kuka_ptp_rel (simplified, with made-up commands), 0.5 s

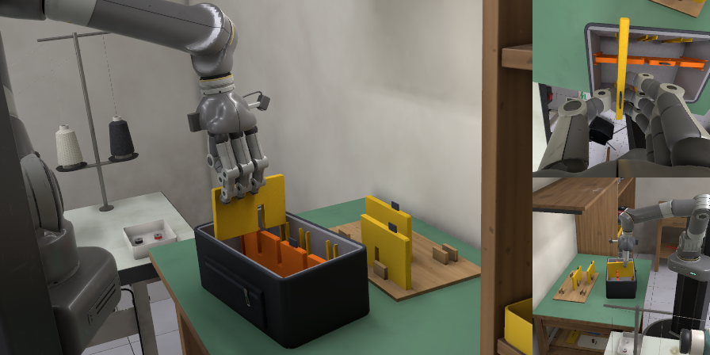R joints -41 43 -97 124 23 79 38, 390 -240 209, 0 -6 -100, -75 -66 4, 6, tips 0 -17 175, 30 12 178, 0 12 178, -30 12 178. Torso joints 722. Base. Camera -679 -479 559, 94 16 -30, 14 -99 -10

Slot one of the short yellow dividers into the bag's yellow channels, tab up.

PTP_REL {A1 1.24, A2 3.57, A3 5.34, A4 6.40, A5 12.77, A6 -9.47, A7 -2.49}
GRIP(0.0)
